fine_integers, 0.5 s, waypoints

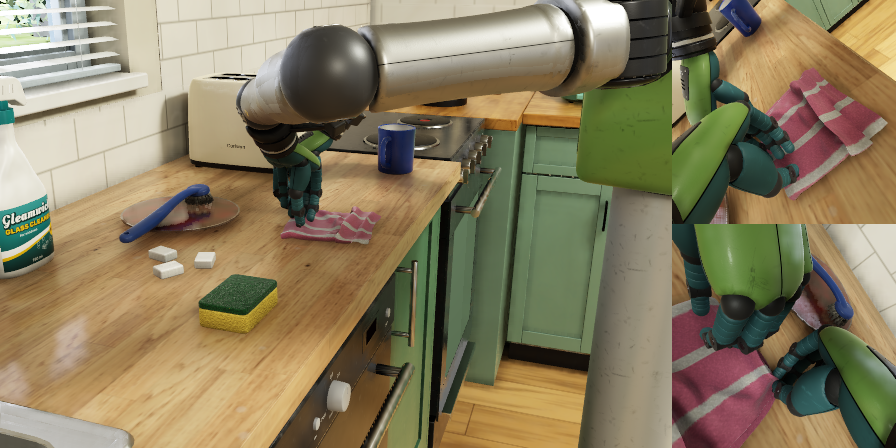R 565 127 14, -5 -4 -100, 72 69 -6, 0, tips 16 42 122, 21 56 124, 4 54 124, -12 53 122, -28 55 109. L 498 208 32, -1 0 -100, -22 98 0, 13, tips 15 -33 124, 21 -60 125, 4 -61 125, -13 -61 122, -27 -63 110. Camera -150 1097 391, 52 -79 -32, -83 -55 1
56482,12697,1424,-12166,-28619,895,0,1552,4216,12245,2108,5615,12444,429,5383,12421,-1239,5258,12179,-2783,5457,10945,49841,20846,3203,3432,-31144,-28,1289,1498,-3276,12430,2081,-6029,12486,423,-6100,12549,-1278,-6097,12206,-2731,-6339,10958

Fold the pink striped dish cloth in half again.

56464,12689,1204,-12178,-28606,935,0,1640,4731,12077,2085,5364,12382,429,5357,12419,-1240,5313,12179,-2786,5510,10946,49375,22533,2014,3425,-31148,-25,1268,1489,-3264,12437,2082,-6040,12566,427,-6086,12545,-1276,-6103,12203,-2734,-6343,10957
